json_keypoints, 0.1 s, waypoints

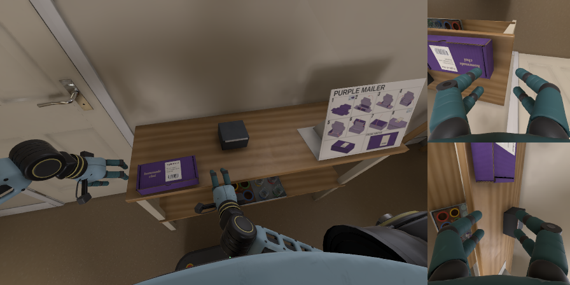R 353 -78 889, 85 0 -53, 53 0 85, 54, tips 19 -35 131, 19 35 131, -19 35 131, -19 -35 131. L 427 263 924, 26 -20 -94, 0 98 -21, 54, tips 19 35 131, 19 -35 132, -19 -35 131, -19 35 131. Base. Head -12 53. Camera 125 -14 1424, 59 -12 -80, -20 -98 0
{"right": {"points": [251.6, -77.9, 952.5, 333.4, -77.7, 857.3, 372.8, -77.5, 919.9], "thumb": [18.7, -34.8, 131.1], "index": [18.6, 35.3, 131.2], "middle": [-18.6, 35.2, 131.2], "ring": [-18.6, -34.6, 131.1]}, "left": {"points": [395.5, 287.2, 1037.4, 427.2, 299.2, 916.4, 427.2, 226.9, 931.9], "thumb": [18.6, 35.0, 131.2], "index": [18.6, -35.0, 131.5], "middle": [-18.6, -35.1, 131.0], "ring": [-18.6, 34.6, 131.3]}, "base": [0.0, 0.0, 0.000], "head": [-0.201, 0.921]}

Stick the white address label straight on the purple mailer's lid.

{"done": true}
